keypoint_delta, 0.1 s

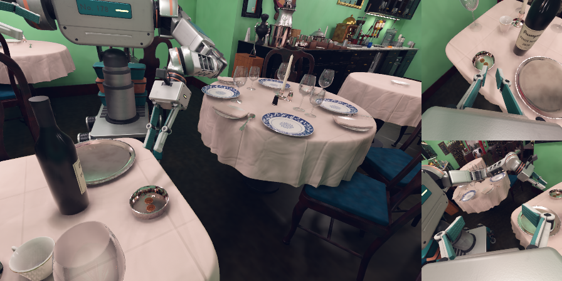R -516 90 701, 85 40 33, 28 18 -94, 144. L -125 323 491, -20 71 -68, -89 16 42, 24. Camera 451, 5 52 85, 100 -10 0

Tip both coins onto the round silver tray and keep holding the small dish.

R500500500498498505501500496 L485528468501498499501498499
